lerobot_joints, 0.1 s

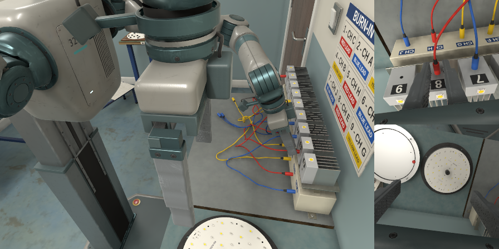R joints -22 132 31 121 -55 73 -135, 463 -332 473, 0 0 -100, 0 100 0, 128. L joints 72 23 -88 100 49 -82 79, 676 52 164, 41 -1 -91, 1 100 0, 22. Torso joints 832. Base. Camera 522 -538 720, -22 75 -62, 97 21 -9
{"right_j1.pos": -22.1, "right_j2.pos": 132.3, "right_j3.pos": 31.2, "right_j4.pos": 121.1, "right_j5.pos": -54.8, "right_j6.pos": 72.8, "right_j7.pos": -134.7, "right_grip.pos": 100, "left_j1.pos": 72.4, "left_j2.pos": 22.7, "left_j3.pos": -88.3, "left_j4.pos": 99.8, "left_j5.pos": 49.0, "left_j6.pos": -82.3, "left_j7.pos": 78.7, "left_grip.pos": 17, "t1.pos": 831.6, "forward.pos": 0.0, "left.pos": 0.0, "turn_left.pos": 0.0}

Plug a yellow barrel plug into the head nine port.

{"right_j1.pos": -22.1, "right_j2.pos": 132.3, "right_j3.pos": 31.2, "right_j4.pos": 121.1, "right_j5.pos": -54.8, "right_j6.pos": 72.8, "right_j7.pos": -134.6, "right_grip.pos": 100, "left_j1.pos": 72.5, "left_j2.pos": 24.4, "left_j3.pos": -87.2, "left_j4.pos": 105.3, "left_j5.pos": 50.3, "left_j6.pos": -87.8, "left_j7.pos": 84.7, "left_grip.pos": 17, "t1.pos": 831.5, "forward.pos": 0.0, "left.pos": -0.1, "turn_left.pos": 0.0}
